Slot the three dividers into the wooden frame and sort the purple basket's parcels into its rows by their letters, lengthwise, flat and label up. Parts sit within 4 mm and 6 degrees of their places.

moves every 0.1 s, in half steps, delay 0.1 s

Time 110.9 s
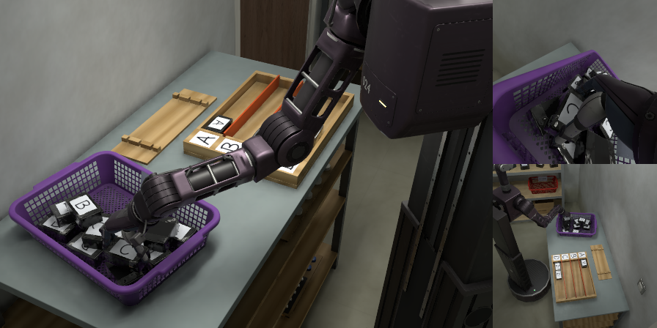C538 R439711453498600501409498541080t513488603i517582606m503580605r490580602l477579590e521660476

R551424574502520502500e558526522
R570454604504528502500e584530505
R580484619504534502500e595528498
R583502625504536502500e594522508
R583510625504536502500e584516521
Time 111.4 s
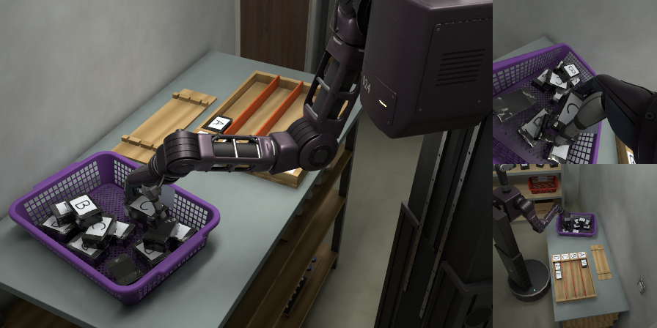C538 R451697471497600502417496556080t513488603i517582606m504580605r489581602l477579590e536665479

R583510629504536502500e579512530
R581510627506534503500t499516504m500494500
R581510627506536503500
R583510627506536503500
R583510627504536502500
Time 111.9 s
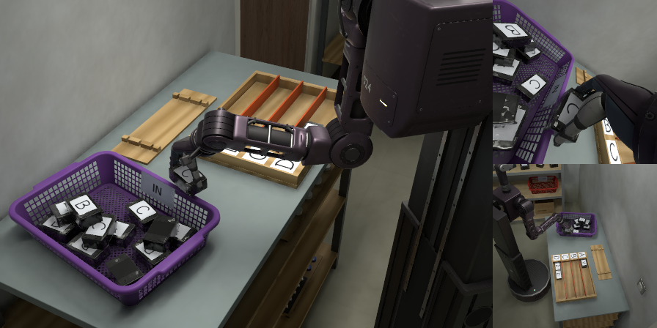C538 R470699501495600505436493576080t513488603i517582606m503580605r489581602l477579590e554668486

R581508625504534502500
R579508625504534500500t498515504r501495501
R579508625506536501500e546490541
R579508625506536501500
R580508623506534501500
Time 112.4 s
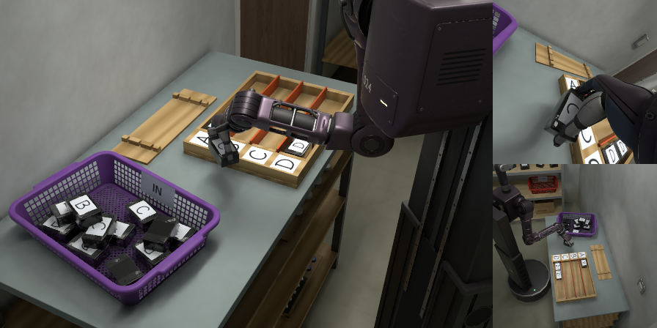C538 R491702534496599509463490592080t512488603i517582606m503580605r490580602l477579590e570666497

R579508625506534501500t498515504r500497500
R579508625506536501500
R578506623506536501500e518488544
R578508623504534500500
R578508623504534500500
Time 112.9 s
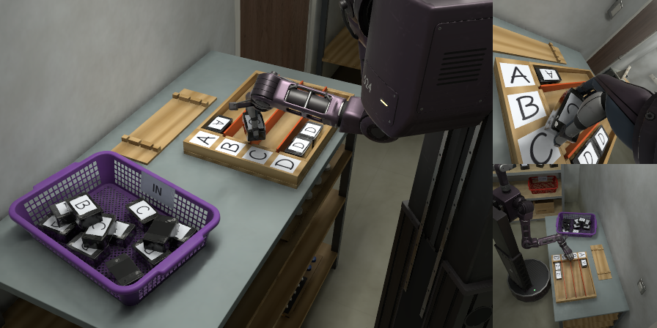C538 R507704560498599513488487598080t512488603i517582606m503580605r489581602l477579590e574664504

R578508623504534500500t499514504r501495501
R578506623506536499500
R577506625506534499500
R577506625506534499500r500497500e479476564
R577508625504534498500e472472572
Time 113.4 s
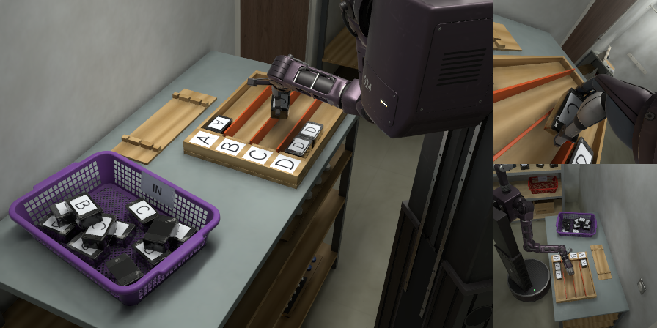C538 R526706590502599516515484597080t512488603i517582606m503580605r490580603l477579590e574661516

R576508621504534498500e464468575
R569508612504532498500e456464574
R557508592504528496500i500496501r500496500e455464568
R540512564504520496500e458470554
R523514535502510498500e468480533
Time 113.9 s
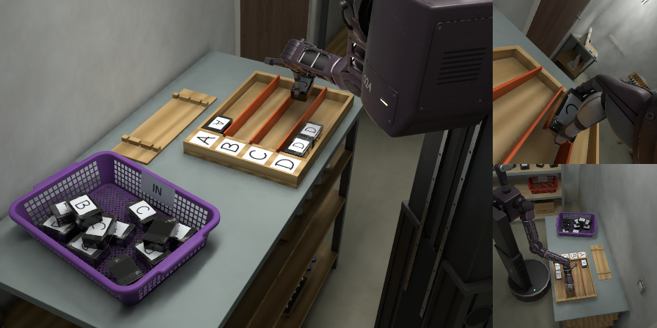C538 R544708618508598518540481590079t512489603i517581607m503580605r489580602l477579590e566653532

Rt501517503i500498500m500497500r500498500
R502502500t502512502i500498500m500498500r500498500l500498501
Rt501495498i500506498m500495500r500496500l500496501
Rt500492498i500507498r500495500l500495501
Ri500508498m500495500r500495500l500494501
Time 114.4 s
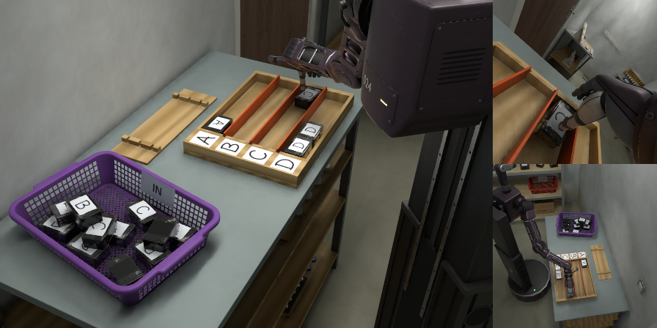C538 R547710623509598518544480588055t513507607i517575608m504573605r490575602l477577591e563651536

Rt500498499i500505498m500495500r500495500l500494500
Rt500501499i501504498m500495500r500495500l500494500
Rt500494499i501507498m500514500r500517500l500508498
Rt500484496i501515494m500525498r500522498l500522492
Ri500515494r500518498l501517494
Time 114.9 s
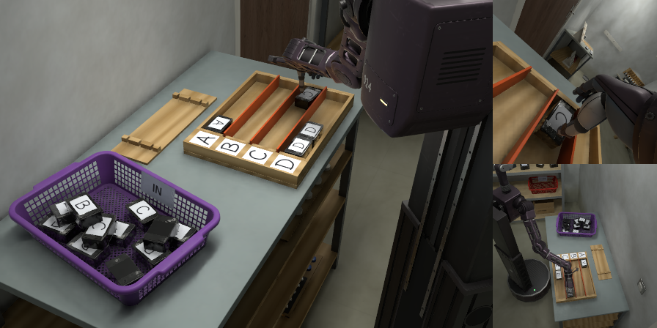C538 R547710623509598518544480588068t512497604i518580607m504574606r489578603l477574591e563651536

Ri500512495m500515497r500512497l501511495
Rr500507498l500506496
hold
Rl499503498
hold
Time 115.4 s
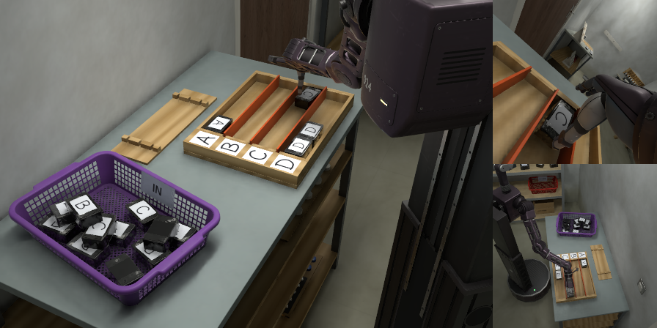C538 R547710623509598518544480588081t512484601i518591603m503595603r489595600l477592583e563651536

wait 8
R498498496
hold
hold
hold
R498498498496504504500t500513503i500493502m500487502r500488503l500491506
R498498500489508507500
R498498500481512510500t500511503l500491506
R498500500479516512500t500504501i500499499m500496501r500495500l500497502
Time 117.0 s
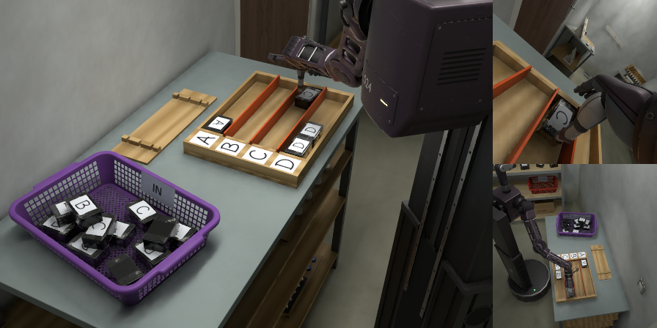C538 R547711623507599514547485587076t512495604i517582606m504584605r489585602l476585587e562650537

R498500500481514512500i500501499l500498501
R498498500485512510500t500501500
Ri500503498
R500498496496502502500i500503498
Ri500505498
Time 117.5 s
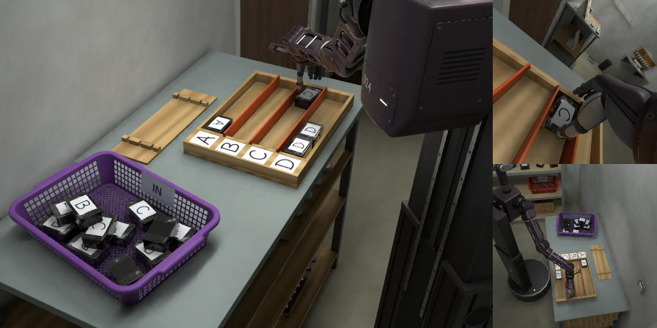C538 R546711623500600501555499584070t513498604i517579607m504581605r490581602l476582589e558646541

Rt500506501m500499500
Rt500499500i501504498
R498498498t500499500i501503499
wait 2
Ri500503498
R498508498500502500500i500503498
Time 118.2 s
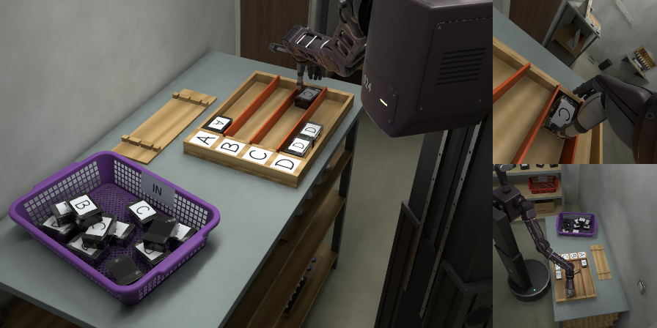C538 R546711623500600500555500584069t512498605i518579607m504580605r490581602l476582589e558646542

R500528498t500504501i500506499m500499500
R500540498t501512501i500502500m500497500
R498538496t501520501i500497501m500495500
R498522496t501519499i499492501m500495500
Rt499489499i500501499m500503500
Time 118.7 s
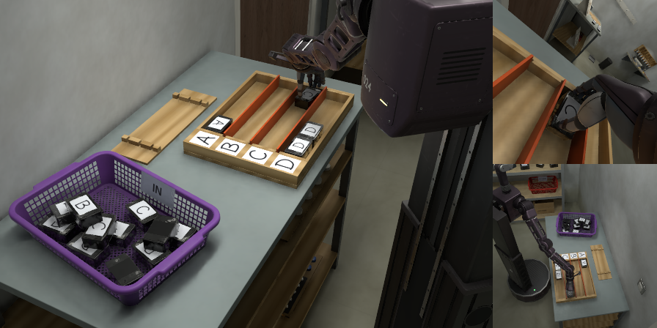C538 R546718623500600500556500583053t513512606i518579607m504577605r490581602l476582589e553643544

Rt499482499i500503498
Rt499478498
R500500498500498498500t500488498
R500498496500496500500t500498499m500502500
R500498496500494500500t500502500
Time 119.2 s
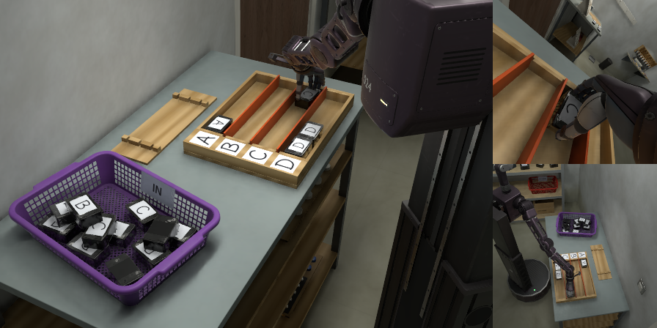C538 R546718623501600500555500584073t512494604i517580605m503580605r490581602l476582589e551642545

Rt500503501
R500498496500496500500
R500498496500496500500
R500496496500496500500t500501500
R500496496500496500500
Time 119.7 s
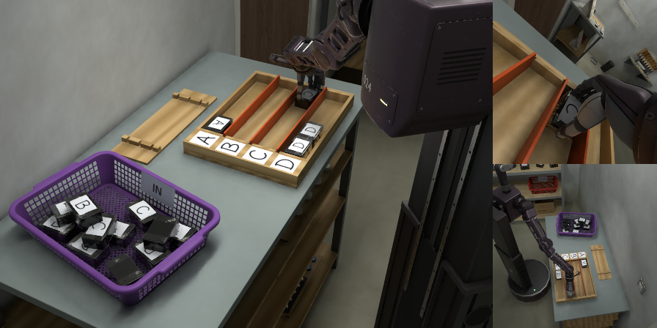C538 R546719623500600500552500586071t512497605i517580605m504581605r490581602l476582589e552643544

R500498496500496500500
R498498496502496500500
R498496496502496500500
R500496496500496500500
R500498496500496500500
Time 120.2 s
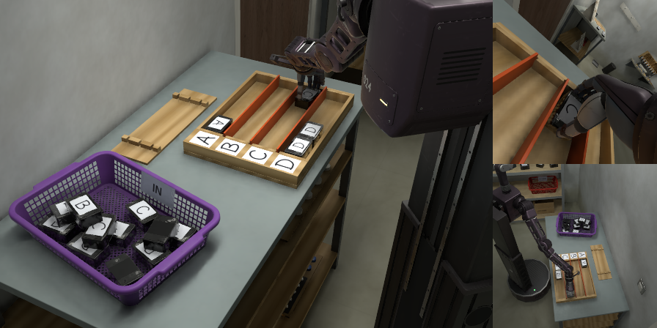C538 R546718623500600501549499587071t512498605i517580605m504581605r490581602l476582589e554644544

R500498496500496500500
R500498496500496500500
R500498496500496500500
R500498496500496500500
R498498496500496500500
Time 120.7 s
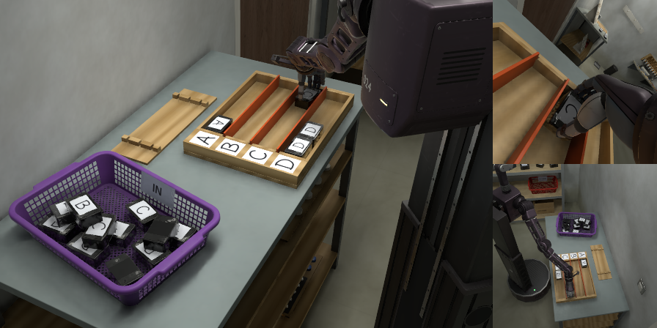C538 R547719623500600500546500589071t512498605i517580605m504581605r490581602l476582589e555645543

R498496496500496500500
R498496496500496500500
hold
hold
R500496496
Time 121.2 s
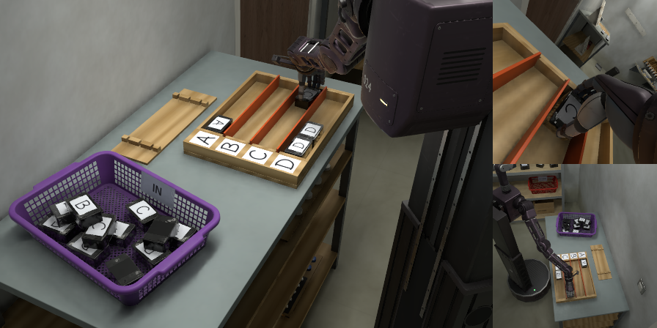C538 R547718623500600500544500590071t512498605i517580605m504581605r490581602l476582589e556645543

R500492496
R500486496
R498476498
R500470498
R498464498
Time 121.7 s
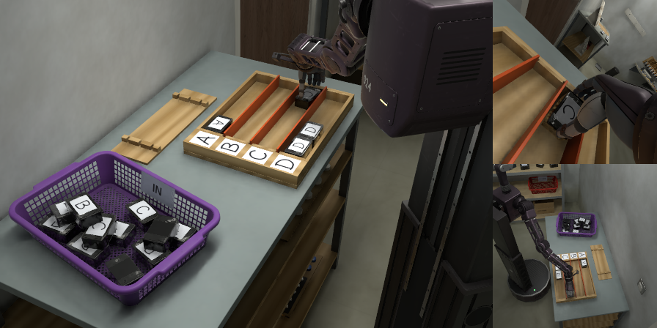C538 R547715623500600500544500590071t512498605i517580605m504581605r490581602l476582589e559646542

R500472496
R498484496
hold
hold
hold
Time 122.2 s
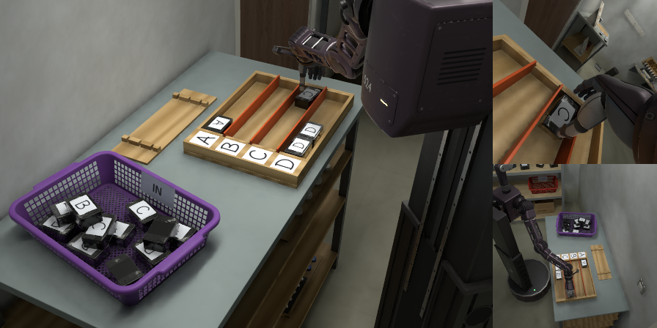C538 R547712623500600500544500590071t512498605i517580605m504581605r490581602l476582589e561647541

hold
R498496498502506498500
R498496498502512498500
R496496498502516500500
R496496498500516500500
R498498498500512500500
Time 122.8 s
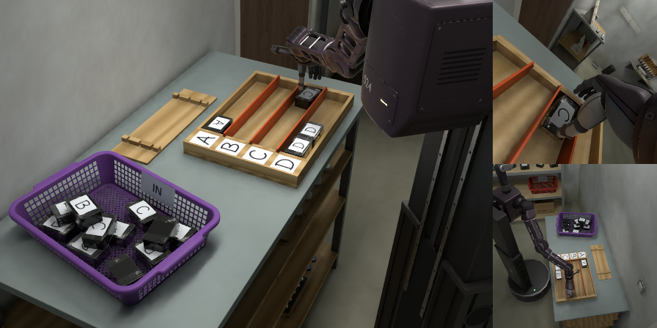C538 R547711623500600501549499587071t512498605i517580605m504581605r490581602l476582589e559646541

hold
R498498496
hold
hold
hold
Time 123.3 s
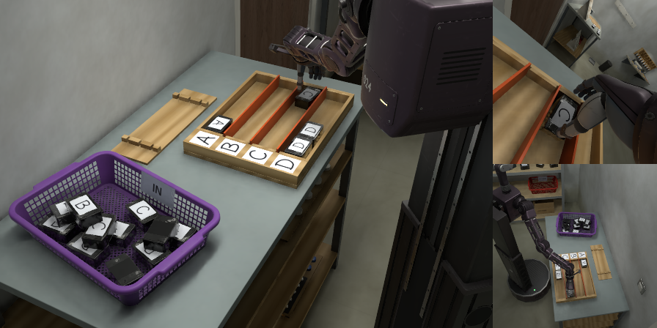C538 R546711623500600501554499584071t512498605i517580605m504581605r490581602l476582589e558646542

R500520498
R500538496
R500544496
R498530496
R498514496
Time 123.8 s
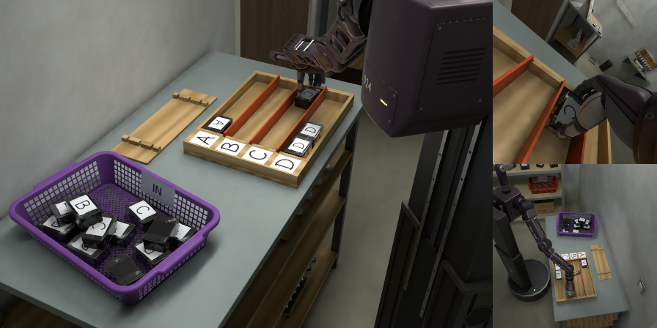C538 R546718623501600501554499584071t512498605i517580605m504581605r490581602l476582589e554644543

hold
Rm500499500
R500498496500498500500
R500498496500496500500
R500498496500496500500
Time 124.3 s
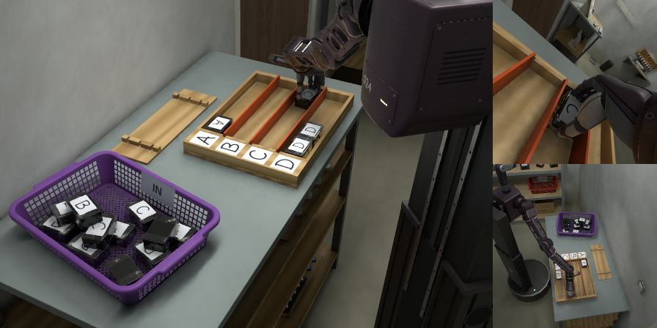C538 R546719623500600501553499585070t512498605i517580605m503581605r490581602l476582589e551643545

R501498494500496500500
R500498496500496500500i500501500
R500498496500496500500
R500498496500496500500
R498498496500496500500
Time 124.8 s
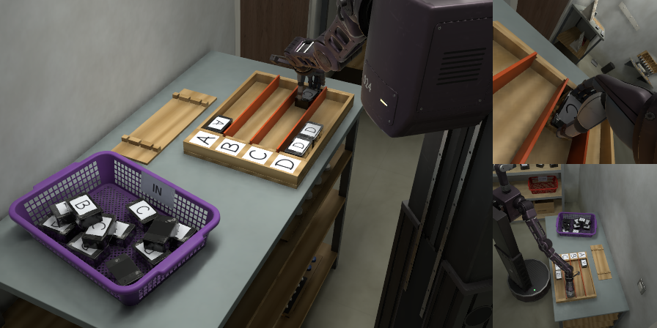C538 R547719623501600501550499587071t512498605i517581605m503581605r490581602l476582589e553644544

R498498496500496500500
R498498496500496500500
R500498496500496500500i500499500
R500498496500496500500
R500498496500496500500m500501500
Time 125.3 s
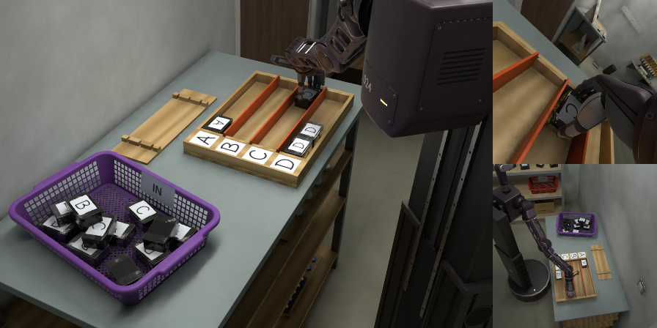C538 R547719623501600501547499588071t512498605i517581605m503581605r490581602l476582589e554644543

R500498496500496500500
R500498496500496500500
R500498496500496500500
R498498496500496500500i501500500
R498498496500496500500
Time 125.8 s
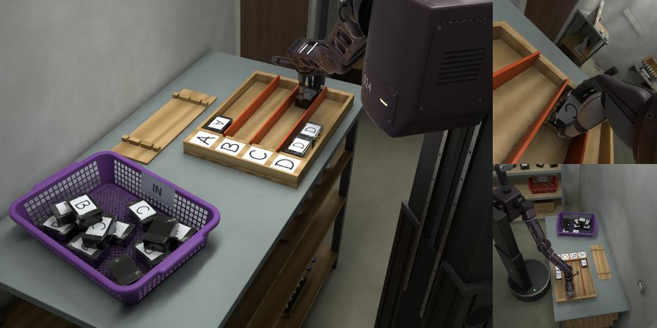C538 R547719623501600501545499590071t512498605i517581605m503581605r490581602l476582589e555645543

Rm500499500
R498494496i500499500
R498488496
R500480496
R500472496
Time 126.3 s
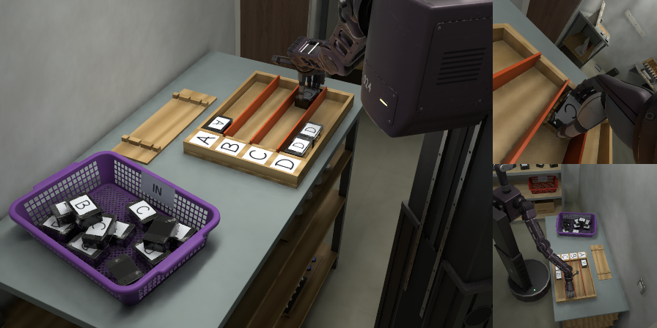C538 R547718623500600501543499590070t512498605i518580605m503581605r490581602l476582589e557646542

R500466496
R498466498i500501500
R500478498
R498490498
hold
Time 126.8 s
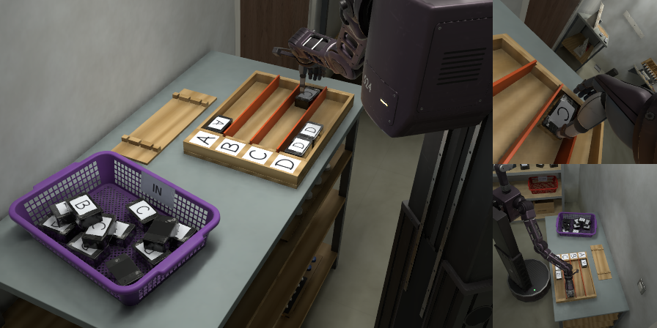C538 R547712623500600501543499590071t512498605i518581605m503581605r490581602l476582589e561647540

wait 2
R497498492500490500500t500490498i500511498m500512499r500510499l500509494
R495498485502478500500t500487496i500513496m500514497r500512498
R492496477502460500500r500511498
R491496471502448498500m500505498r500506498
R489498467502440498500i500503498r500503499
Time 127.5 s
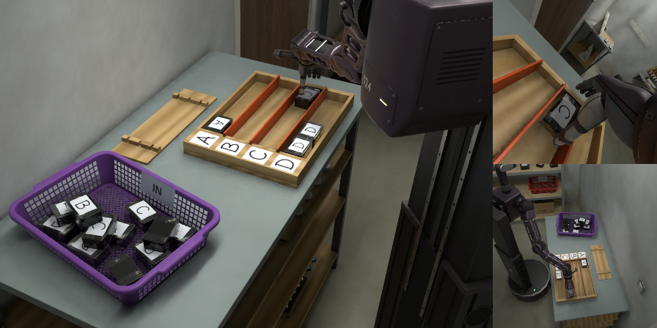C538 R546712621500600501531499595081t513487602i518592603m503593603r489592600l477588586e566649538

R490498463502438500500
R488498461502436500500
R488498459502434500500
R488498459502434500500
R488498457500434502500
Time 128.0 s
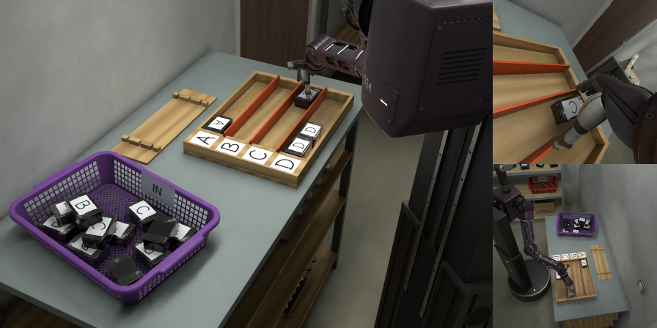C538 R544711613500600503482497598081t512485601i518591603m503595602r489595599l477588585e581648533

R488498457500434502500
R487498454500434502500
R489498453502436500500e533444530
R491498451502436500500e522462518
R491498449500434500500e512488503
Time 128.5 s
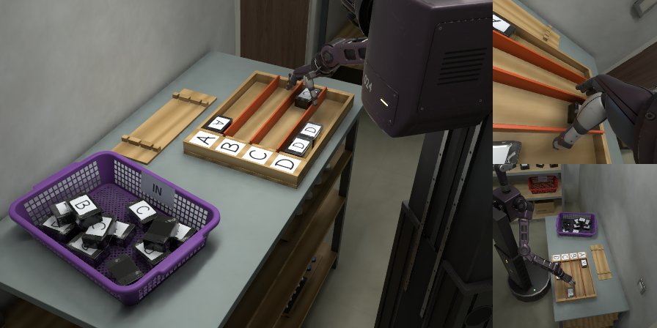C538 R541711603497600503434496575081t512485601i518591603m503595602r489595599l477589585e593637537

R489496449500434502500
R488496446500432502500
R488496446500434504500i500503498
R490498445500434502500i500503498
R492500443500434502500i500503498l500502498
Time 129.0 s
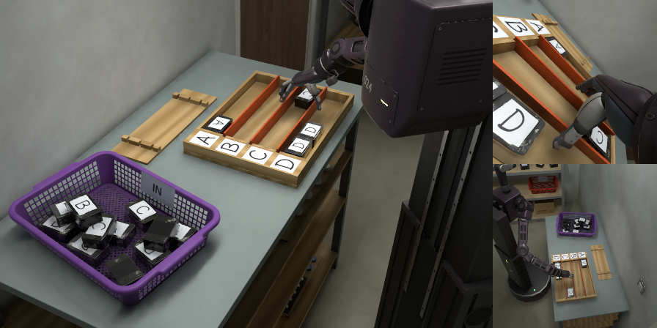C538 R539711591495600502405494532081t512485601i518592603m503595602r489595599l477589585e595637536

R492498441502434502500
R492498441500434502500
R490498439500434500500
R491498437498434500500l499502499
R491500435498434500500
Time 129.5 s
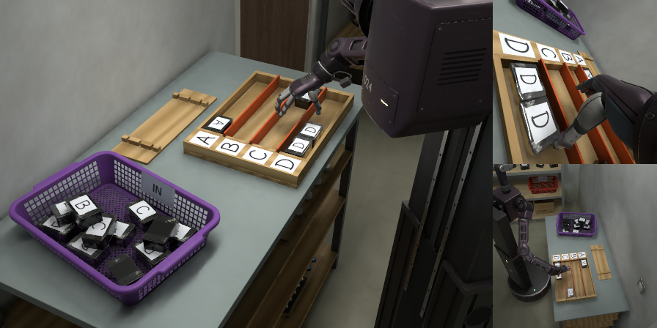C538 R537711578492600499403492479081t512485601i518591603m503595602r489595599l477589585e593638536

R491498435498434502500e484490518
R491498433498434502500l499503498e486484523
R493498433498436500500l500502498e486484523
R493498433498438500500e484490518
R495498437498442500500e484488518
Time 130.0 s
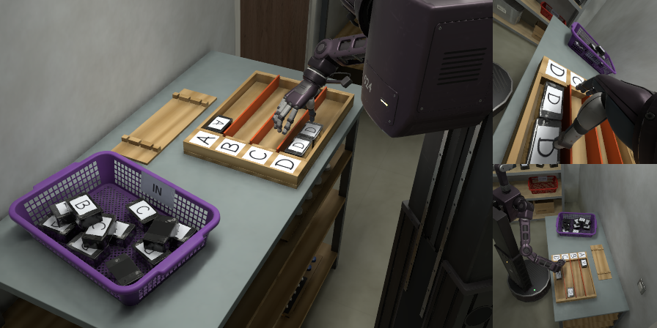C538 R536711563493600494427491432081t512485601i518591603m503595602r489595599l476592583e590635540

R493498447498454500500e484490516
R496500461498466500500e487494513
R496500477500482500500e491498507
R497500490500492500500
R498498496
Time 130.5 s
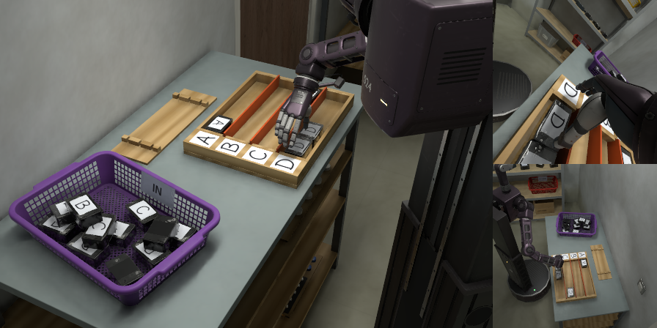C538 R535710552496600491455490411081t512485601i518592603m503595602r489595599l477593582e588633543

hold
hold
hold
R500520500e485506505
R502540502e475510505
R502544502i500503498e472514503
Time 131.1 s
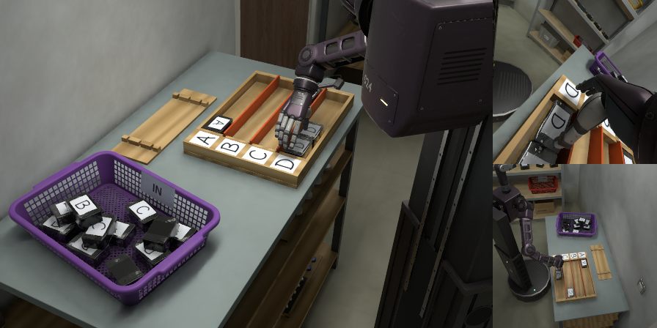C538 R535714552496599491455490411081t512485601i518592603m503595602r489595599l477593582e586634544

R500532500e480514500
R498516498
R499506494
R497500494
R497500494
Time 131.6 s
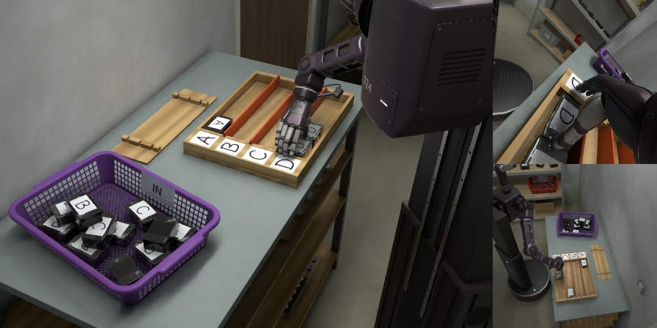C538 R535718552496600491455490411081t512484600i518591603m503595602r489595599l477593582e583636544

R496496496
R496490496
R498482496
R498474496
R500468496
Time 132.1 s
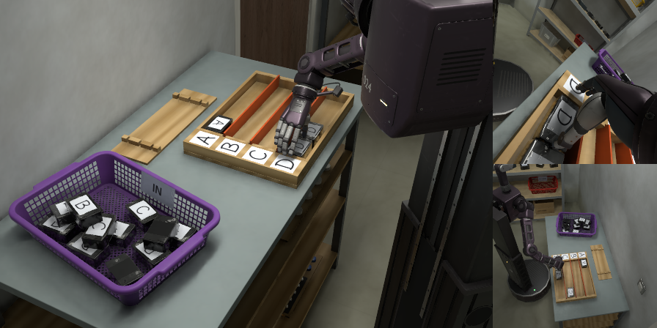C538 R535716552496600491455490411081t513485601i518591603m503595602r489595599l477593582e584635544

R498468498
R498478498
hold
hold
hold
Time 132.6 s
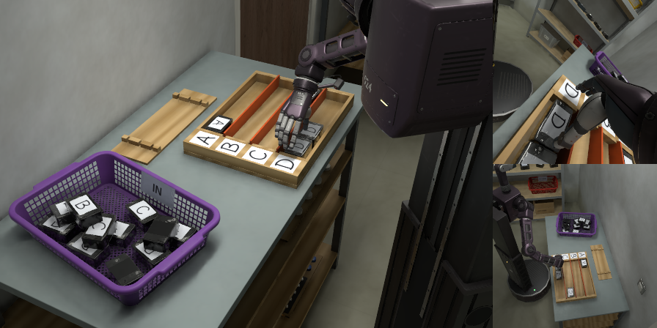C538 R535711552496599491455490411081t513485601i518591603m503595602r489595599l477593582e587632545

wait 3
R498500498
hold
hold
R477498494502508500500
R451496489502518500500
R416494481502532500500
R390494474502542500500
R371492468502550500500e464518502
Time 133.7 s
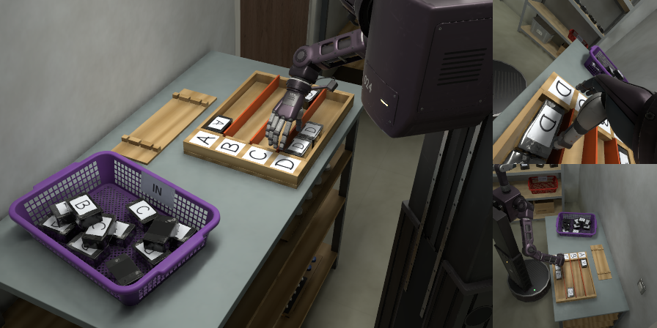C538 R524711550495600493443491418081t513485601i518591603m503595602r489595599l477593582e584635545

R365492464502554500500e455516505
R363490460502558500500
R362490457502560500500
R362490453502560500500
R365490450500562500500e428546480
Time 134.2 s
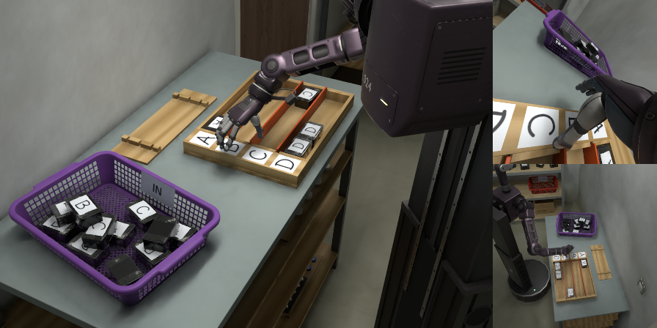C538 R496709543494600496415493447081t513485601i518591603m503595602r489595599l477593582e575637546

R367488444500564500500e430578442
R372488440500566500500e426600404
R382488435502566498500
R393490430502566498500
R407492424502566498500
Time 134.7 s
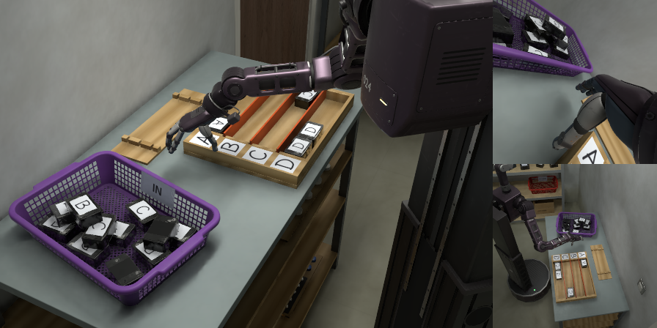C538 R466707531494600499400494494081t513485601i518591603m503595602r489595599l477593582e557654532

R422492417500566498500
R439492407500566496500e423532369
R452492400498566496500e429514394
R460494399500564496500e431500408
R464498406500562498500e432492404
